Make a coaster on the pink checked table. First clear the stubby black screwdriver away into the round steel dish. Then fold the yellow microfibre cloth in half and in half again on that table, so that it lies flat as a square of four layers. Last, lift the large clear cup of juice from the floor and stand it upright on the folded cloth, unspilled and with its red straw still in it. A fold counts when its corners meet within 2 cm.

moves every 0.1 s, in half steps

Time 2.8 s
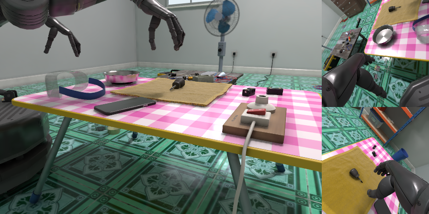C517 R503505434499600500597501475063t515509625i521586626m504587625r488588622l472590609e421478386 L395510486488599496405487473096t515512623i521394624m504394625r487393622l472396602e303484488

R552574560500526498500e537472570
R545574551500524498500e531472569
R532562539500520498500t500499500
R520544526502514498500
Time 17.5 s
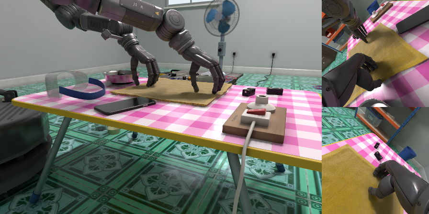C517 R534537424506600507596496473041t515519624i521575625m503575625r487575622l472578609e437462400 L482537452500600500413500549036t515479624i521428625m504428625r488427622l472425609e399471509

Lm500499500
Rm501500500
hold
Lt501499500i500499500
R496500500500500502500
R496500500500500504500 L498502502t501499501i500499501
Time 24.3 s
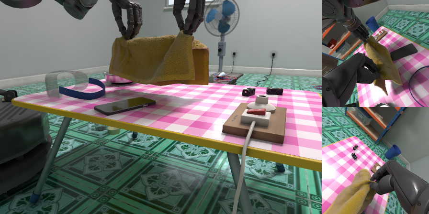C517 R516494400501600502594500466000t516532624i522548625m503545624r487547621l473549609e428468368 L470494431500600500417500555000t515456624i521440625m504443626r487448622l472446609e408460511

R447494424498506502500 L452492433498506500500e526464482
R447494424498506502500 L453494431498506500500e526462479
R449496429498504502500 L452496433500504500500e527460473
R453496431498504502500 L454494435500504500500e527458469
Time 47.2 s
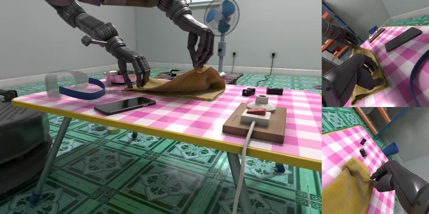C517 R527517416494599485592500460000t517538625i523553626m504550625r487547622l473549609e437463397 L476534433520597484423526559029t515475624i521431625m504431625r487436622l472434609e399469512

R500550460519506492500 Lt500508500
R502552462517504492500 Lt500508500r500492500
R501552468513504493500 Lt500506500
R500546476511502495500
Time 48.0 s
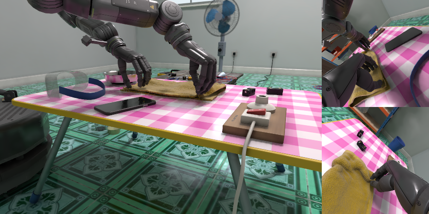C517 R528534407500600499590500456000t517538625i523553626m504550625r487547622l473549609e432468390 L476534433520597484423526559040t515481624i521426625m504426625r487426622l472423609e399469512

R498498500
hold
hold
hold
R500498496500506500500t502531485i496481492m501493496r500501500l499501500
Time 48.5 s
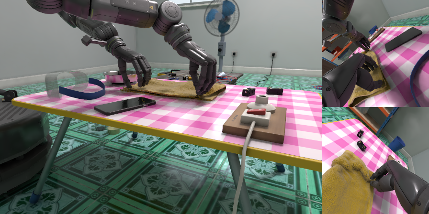C517 R528534407500600500590500456000t517538625i523553626m504550625r487547622l473549609e432468390 L476534433520597484423526559040t515481624i521426625m504426625r487426622l472423609e400469512

R503502490500510500500t501517492i497494497m500502499r499507500l497508501
R505502490500512500500t499495498i499511499m500514500r499519502l498520501
R503500494500512500500t499482500i500519500m500518501r500528502l501526500
R503496494t500479500i499518499m500515500r500520500l502518499 Lt500502500
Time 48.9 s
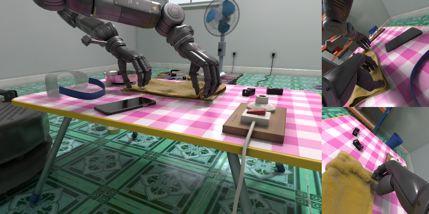C517 R529535406500600500586500449023t515528624i521567626m504566625r487570624l471572610e434466392 L476534433520597484423526559040t515481624i521426625m504426625r487426622l472423609e400469512

R505496494498504500500t500485501i500513499m500512500r501509498
R507496493t500495500i500505499l501503499
R505496494 Lt500502501
R505496494
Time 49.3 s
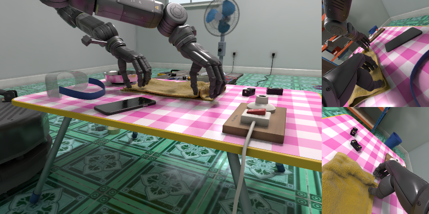C517 R530535404500600499586500448041t515519624i521575625m504575625r487574622l473577609e436464393 L476534433520597484423526559040t515481625i521426625m504426625r487426622l472423609e400469512

R504496496
R502496498
R500494498
R498480498
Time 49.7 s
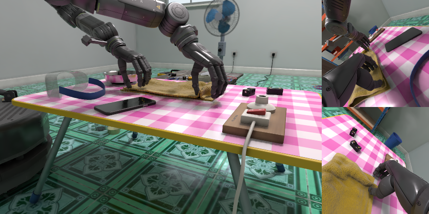C517 R531534404500600499586500448041t515519624i521575625m504575625r487574622l473577609e437463394 L476534433520597484423525559040t515481625i521426625m504426625r487426622l472423609e400469512

R498464498 Lt500502500
R494444497
R489430493
R477428486
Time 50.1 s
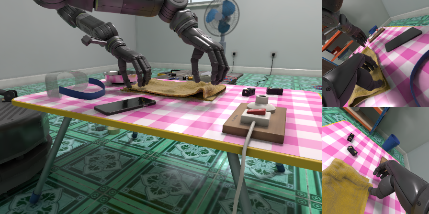C517 R530523403500600499586499448041t515519624i521575625m504575625r487574622l473577609e435466389 L476534433520597485423525559040t515481625i521426625m504426625r487426622l472423609e400469512

R466436478
R466452479
R472464483e487508465
R483482490 Lt500502499
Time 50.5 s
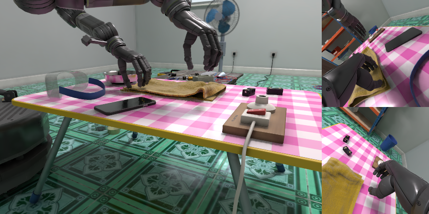C517 R524515399500600499586499448041t515519624i521575625m504575625r487574622l473577609e430469380 L476534433520597484423525559040t515481625i521426625m504426625r487426622l472423609e400469512

hold
hold
hold
hold
R497504514 Lt500502501
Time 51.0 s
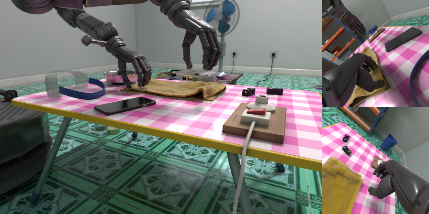C517 R524515398500600499586500448041t515519624i521575625m504575625r487574622l473577609e430469379 L476534433520597484423526559040t515481624i521426625m504426625r487426622l472423609e399469512

R493514527502498500500
R490524541
R487530545500496500500
R485534549500496500500
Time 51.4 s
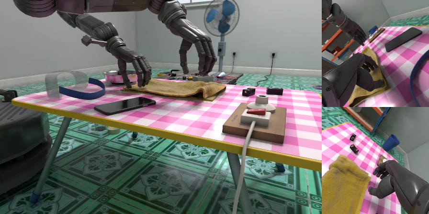C517 R523520405500600500586500450041t515519624i521575625m504575625r487574622l473577609e429471383 L476534433520597484423526559040t515481624i521426625m504426625r487426622l472423609e399469512

R487536545500496500500
R494542538
R504546522
R516540506
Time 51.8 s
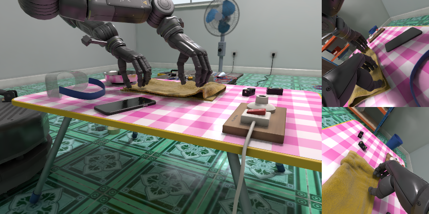C517 R522530413499600500587501451041t515519624i521575625m504575625r487574622l473577609e429472389 L476534433520597484423526559040t515481624i521426625m504426625r487426622l472423609e399469512

R523530490 Lt499502501
R523516486
R519508488
R517504490
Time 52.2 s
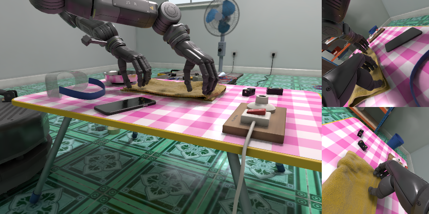C517 R527534410499600500587501451041t515519624i521575625m504575625r487574622l473577609e432468393 L476534433520597484423525559040t515481625i521426625m504426625r487426622l472423609e400469512

R515504491 Lt500501500
R511508493
R507510495
Ri500501501m500500501
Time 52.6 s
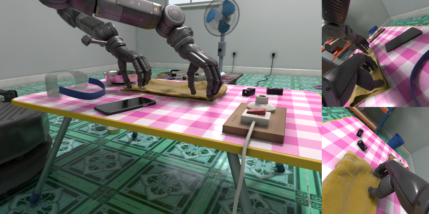C517 R529536409500600500587500451039t515519624i521572625m504573624r487574622l473577609e435465395 L476534433520597484423526559039t515480625i521426625m504426625r487426622l472423609e400469512

Rr500501500
R498502498m499502501 Lt500503499
Rt500501500m499503501
R496502498i501504500 Lt500503500
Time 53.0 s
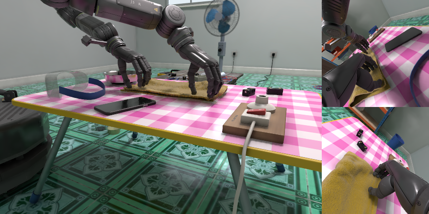C517 R530536409500600500587500451038t515518624i521571625m504572625r487574622l473577609e436464396 L476534433520597484423526559039t515480624i521426625m504426625r487426622l472423609e399469512

Ri501505500m500504501
R489502493500502500500i501505501m500504502 L496498502t500504501
R481502486500506500500t500502500i501505501 L492498503
R472502479500512502500i500505501m500504501 L487498505
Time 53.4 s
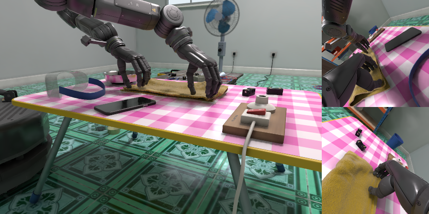C517 R528535408501600500586499449039t515520624i521574625m504574626r487575622l473577609e434466394 L476534434520597484423526559038t515479624i521426625m504426625r487426622l472423609e399469513

R463502472500516502500 L483498504
R459502472500516502500 L484498502
R459502470500516502500t499499500 L484498502
R464502474500514502500t499498501 L485500505t500505500
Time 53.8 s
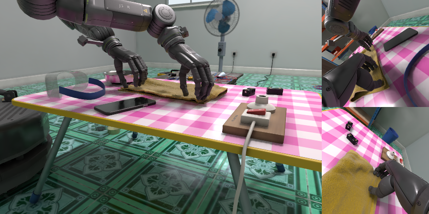C517 R521535403501600500580500441041t515521624i521576626m504576626r487575622l473577609e429472388 L473534434520597485423526559039t515480624i521426625m504426625r487426622l472423609e397471514

R472502481500512502500i500501500 L488500503
R481502488m499500501 Lt501505501
R489500493t500499500m499499500 L496496502
R492490497i500501500 L498486502
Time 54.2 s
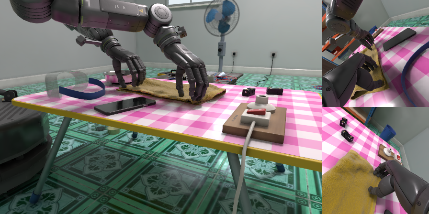C517 R519535401500600500578500438041t515519625i521576626m504575626r487575622l473577609e426474386 L471534435520597484423526559040t515481625i521426625m504426625r487426622l472423609e396472515

R494474497i500501500 L498470500e509490513
R498448502i501500500 L500444500e514482520
R503426506i500499500m500499500 L500424500t500499499e518474526
R512420521m501499500 L500412500t500497499e518468526
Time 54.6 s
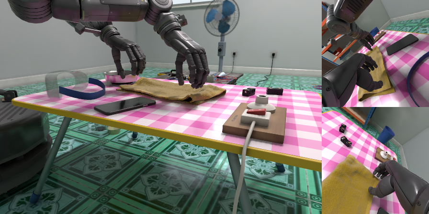C517 R519525402500600500578500437041t515519625i521575626m503575626r487575622l473577609e426474384 L472523435521597484423526559043t515483625i521426625m504426625r487426622l472423609e398469519

R520432536500496500500 L498416500e520468522
R524454543500494500500i500499500 L498430500t500498500e516474518
R521474534 L498450500e513482511
R512486521500498500500 L498472500e508490505
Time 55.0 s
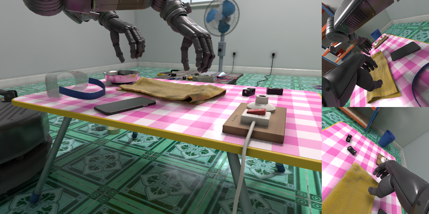C517 R523517409500600500580500439041t515519625i521574626m504574626r487575622l473577609e431470389 L471511435520597484423526559040t516481624i521426625m504426625r487426622l472423609e401464523

Le504494502
hold
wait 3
R496498500
hold
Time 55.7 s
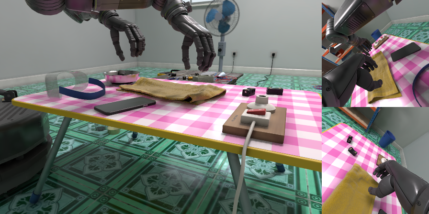C517 R524517409500600500580500440041t515519625i521574626m504574626r487575622l473577609e432469389 L471510435520597484423526559040t516481624i521426625m504426625r487426622l472423609e401463523

hold
R498498500
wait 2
R500504498 L509502509
R503510494500502500500 L520508520
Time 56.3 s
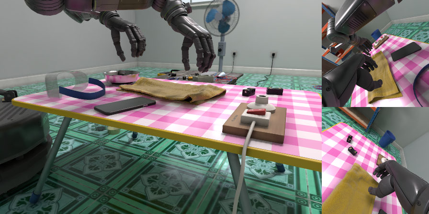C517 R524518409500600500580500440041t515519625i521574626m504574626r487575622l473577609e431469389 L473511435520597484423526559040t516481624i521426625m504426625r487426622l472423609e402463523

R505522492500506500500 L536516538
R505528490500508498500 L546522547498498500500
R503534490500508498500 L553526554
R503536490500508498500 L553530554e520472502
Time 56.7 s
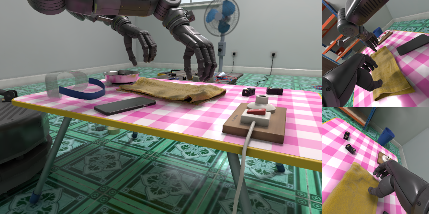C517 R525523407500600500577500436041t515519625i521574626m504574626r487575622l473577609e432469391 L481515443520597484423526558040t516481624i521426625m504426625r487426622l472423609e403460525

R503536492 L553534552500500498500
R503536494498502500500 L548542547
R500536496 L535552536
R498532498 L524556524
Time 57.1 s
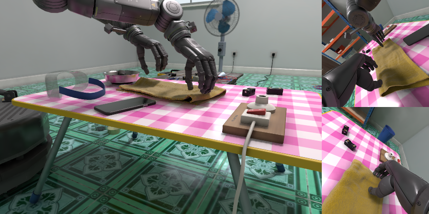C517 R526532406500600500575500434041t515519625i521574626m504574626r487575622l473577609e433467394 L491526453521596484423526558040t516481624i521426625m504426625r487426622l472423609e407456523

R498524498 L509550511
R498514500 L501534506
R498510500 L498524502
R496510502 L496518500
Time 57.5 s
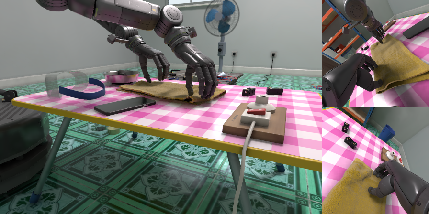C517 R526535406501600500575499434040t515519625i521574626m504574625r487575622l473577609e434466396 L492533454521596484423526558040t516481624i521426625m504426625r487426622l472423609e409456518

L496510498
hold
Rt501501499 L496498500
hold
Lt499500500
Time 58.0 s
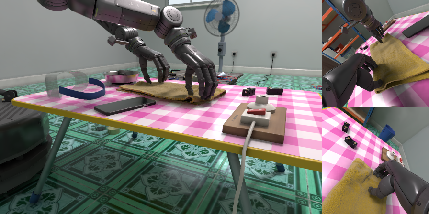C517 R526536406501600499575499434040t515519624i521574626m504574625r487575622l473577609e434466396 L492534454521596484423526558040t515481624i521426625m504426625r487426622l472423609e409455516

Rt500505500i500495500m500495500r500495500l500494500
R494504501t500504500
Rt500504500i500494500m500495500r500495500l500494500
Rt500504500i500494500m500495500r500495500l500495500
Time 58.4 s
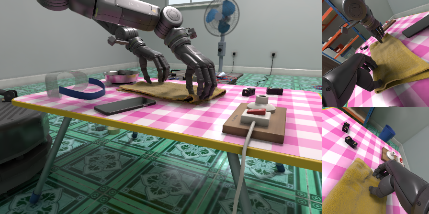C517 R526536406501600499575499434032t515522624i521568626m504569625r487570622l473570609e434466396 L492534454521597484423526558040t515480624i521426625m504426625r487426622l472423609e409455516

Ri500494500r500495500l500495500
Rt500504500i500494499m500496500r500495500l500495500
Rt500505500i500494500m500496501r500494500l500495500
Rt500505500i500495500m500496501r500494500l500495500
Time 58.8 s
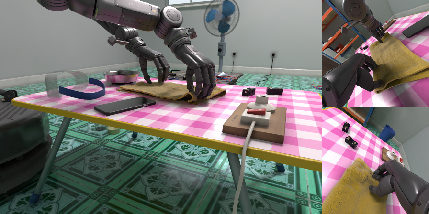C517 R526536406501600500576499434022t515525625i521562626m504563625r487563622l472564609e434466396 L493534454521596484423526558040t515480624i521426625m504426625r487426622l472423609e409455516

Rt500506500i500495500m500496501r500494500l500495500
Rt500506500i500494500m500496501r500494500l500495500
Rt500507500i500494500m500495501r500494500l500495500
Rt501507499i500493499m500495500r500494499l500495500
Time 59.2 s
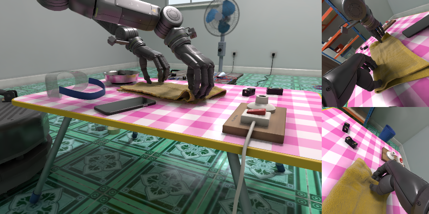C517 R526536406501600500576499434014t514529625i521556626m504558625r487557622l472558609e434466396 L492534454521596484423526558040t515480624i521426625m504426625r487426622l472423609e409455516

Rt501508499i500493499m500495500r500493499l500495500
Rt501509499i500493499m500495500r500494500l500495500 Lt499501500
Rt500504499i500494499m500495500r500495500l500495500
Ri500494498m500495500r500496500l501496500
